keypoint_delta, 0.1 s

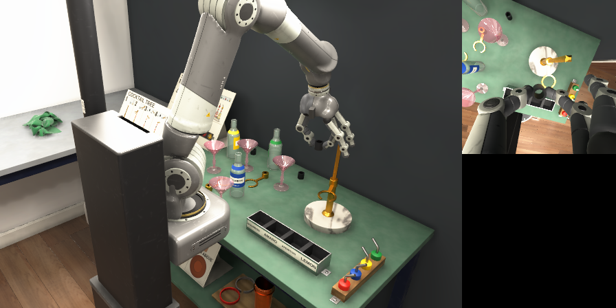R 298 550 1139, 16 98 12, 86 -8 -51, 19, tips 0 -22 175, 30 94 176, 0 20 177, -30 94 176. Base. Camera 879, 1 47 88, 100 -3 0

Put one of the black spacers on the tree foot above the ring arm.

R537464502509499494486501513t500521490i500500500m500467484r500500500 B500500500
